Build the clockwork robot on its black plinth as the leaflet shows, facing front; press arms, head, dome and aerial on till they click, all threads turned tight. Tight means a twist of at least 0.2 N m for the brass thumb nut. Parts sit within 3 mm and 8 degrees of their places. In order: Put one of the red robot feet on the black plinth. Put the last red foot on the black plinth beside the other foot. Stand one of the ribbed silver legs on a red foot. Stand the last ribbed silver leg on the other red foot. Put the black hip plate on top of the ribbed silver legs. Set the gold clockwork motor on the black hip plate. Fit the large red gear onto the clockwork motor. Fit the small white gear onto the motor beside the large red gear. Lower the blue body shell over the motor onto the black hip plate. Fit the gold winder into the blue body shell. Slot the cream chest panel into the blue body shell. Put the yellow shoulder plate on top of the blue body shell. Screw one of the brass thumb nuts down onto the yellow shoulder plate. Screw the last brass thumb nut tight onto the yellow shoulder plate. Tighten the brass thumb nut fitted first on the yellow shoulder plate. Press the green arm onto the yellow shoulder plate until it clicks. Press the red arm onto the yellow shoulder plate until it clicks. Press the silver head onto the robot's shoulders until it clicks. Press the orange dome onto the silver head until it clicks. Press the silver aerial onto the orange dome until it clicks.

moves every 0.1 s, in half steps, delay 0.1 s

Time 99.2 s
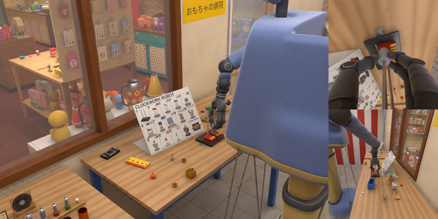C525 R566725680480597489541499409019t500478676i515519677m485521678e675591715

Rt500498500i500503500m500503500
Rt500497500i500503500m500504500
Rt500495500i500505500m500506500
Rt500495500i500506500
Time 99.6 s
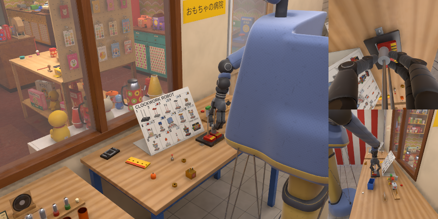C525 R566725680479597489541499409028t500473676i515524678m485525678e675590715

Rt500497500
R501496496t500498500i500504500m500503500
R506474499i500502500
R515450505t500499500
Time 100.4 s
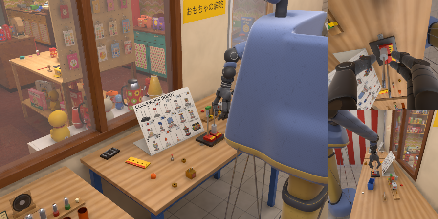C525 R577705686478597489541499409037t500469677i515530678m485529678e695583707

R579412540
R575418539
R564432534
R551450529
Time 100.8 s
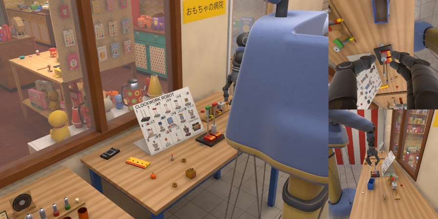C525 R593687694478597489541499409037t500469677i515530678m485529678e716581695

R529482527
R505514524
R472538535501506496500
R443550545501516496500
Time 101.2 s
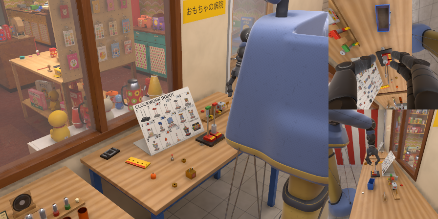C525 R595688701479597489540498408038t500469677i515530678m485529678e715581695

R424550557501534496500e416498557
R419546564503554495500e408494558
R421538563505564495500
R428532556507566497500
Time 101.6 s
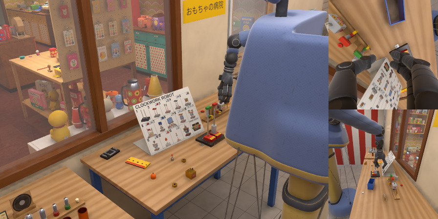C525 R580698714481598495511497401038t500469677i515530678m485529678e700580705

R433530553506566499500
R436530551506566499500
R434530551506568501500e420508530
R434532551507566506500e423510524
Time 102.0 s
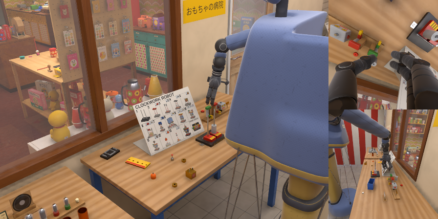C525 R565705727484598507462500408038t500469677i515530678m485529678e682582713

R433532553508564508500e422516520
R434536551507560508500e418520519
R441542546507552508500e423520516
R451544538507540508500e441528510
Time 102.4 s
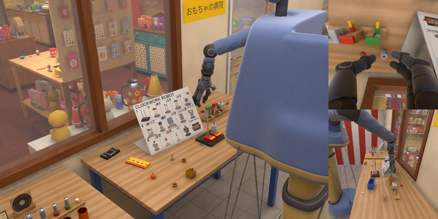C525 R550714741486597519421501438038t500469677i515530678m485529678e659586719

R468534526505528505500e460522506
R485530511503516505500e479518502
R495518503503508503500
R498506498
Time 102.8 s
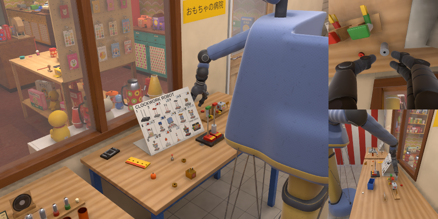C525 R545721745487596523413500451038t500469677i515530678m485529678e653590720

hold
hold
hold
R496518499
R491536502
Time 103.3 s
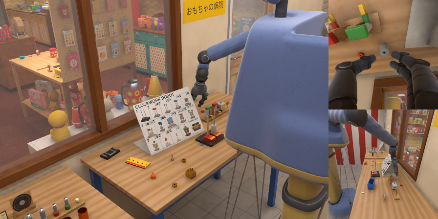C525 R545721745487596524413500451038t500469677i515530678m485529678e653590720

R493544503
R496544499
R498536498
R500524498
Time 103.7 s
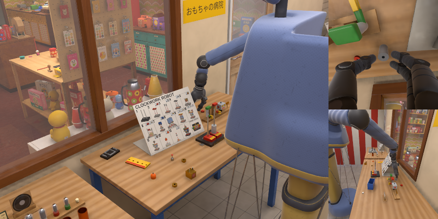C525 R544731746487596524413500451038t500469677i515530678m485529678e648595720

R500512498
hold
hold
hold
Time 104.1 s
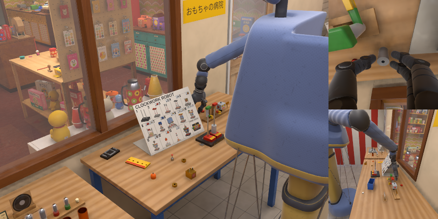C525 R544733746487596524413500451038t500469677i515530678m485529678e648596720

Rt500505500i500496500m500495500
hold
Rt500505500i500496500m500495500
Rt500505500i500496500m500495500
Rt500505500i500496500m500495500
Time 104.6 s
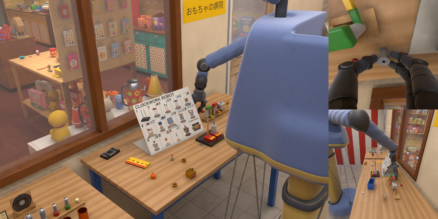C525 R544733746487596524413500451028t500475677i515526678m485524678e648596720

Rt500505500i500496500m500495500
Rt500503499i500498500m500497499
Rt500511496i500492498m500492497
Rt500519492i500486495m500486495
Rt500521491i500484494m500484494
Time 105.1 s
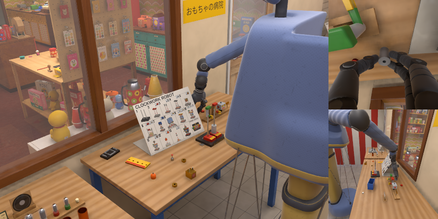C525 R544733746487596524413500451022t500478676i515523678m485521678e648596720

Ri500483494m500483494
hold
hold
R500474498e506484501
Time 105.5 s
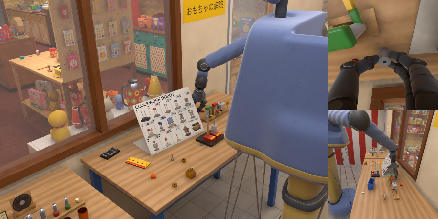C525 R544733746487596524413500451020t500479676i515523678m485521678e648596720

R503446495e518470502
R514418483e535464499
R529404471e552458497
R537394463500500500500e561458493
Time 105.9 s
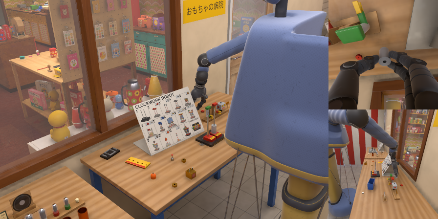C525 R546720744486596524413500451020t500479676i515523678m485521678e656588720

R539394461e561460491
R525388477e544460493
R505378495e520456494
R490374508e500454500
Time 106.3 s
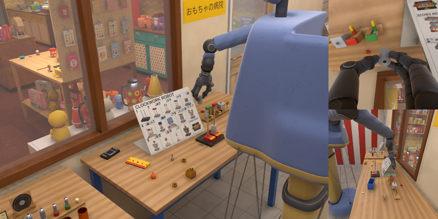C525 R552695738485596524413499450020t500479676i515523678m485521678e666579718

R482376515e494452501
R477382520
R475388523
R477406520e477448501
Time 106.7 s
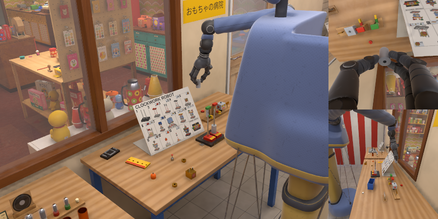C525 R548669742485596524413499450020t500479676i515523678m485521678e665570718

R480422516e476434499
R485442511e480444498
R490462506e486456497
R495482503e490474498
